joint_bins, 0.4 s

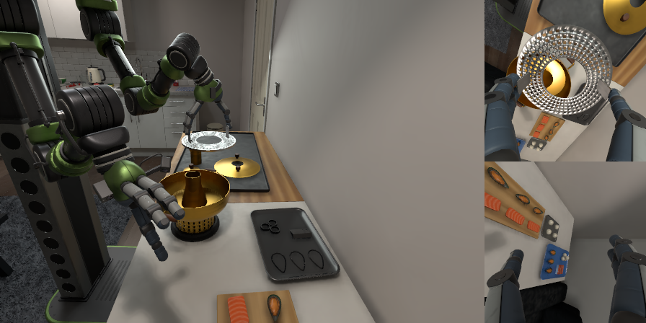R joints 39 17 111 4 -106 7, 554 -605 285, 67 -58 -46, 28 -39 88, 126, tips 0 -75 146, 12 74 147, -12 74 147. L joints -43 41 87 -40 -108 -129, 563 -132 315, 0 1 -100, 88 48 0, 126, tips 0 74 144, 12 -75 145, -12 -75 145. Torso joints 724. Camera 664 -884 547, 2 91 -42, 100 0 4

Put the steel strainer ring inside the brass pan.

128 128 128 128 128 128 255 128 128 128 128 128 128 128 128 128 105 135 93 133 151 145 238 128 128 128 128 129 128 128 128 128 128
